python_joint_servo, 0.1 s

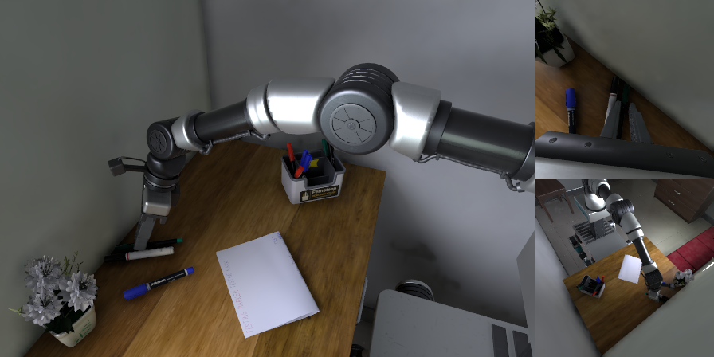R joints 5 79 0 39 19 44 132, 792 -6 21, 33 20 -92, 52 -86 0, 19. Torso joints 199. Camera 343 445 670, 26 -73 -64, -94 -34 1
arm.servo_j([0.090, 1.386, 0.005, 0.689, 0.326, 0.768, 2.306])
arm.gripper.move(0.019)
torso.move(0.199)

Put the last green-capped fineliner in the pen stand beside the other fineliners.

arm.servo_j([0.089, 1.398, 0.005, 0.673, 0.326, 0.769, 2.308])
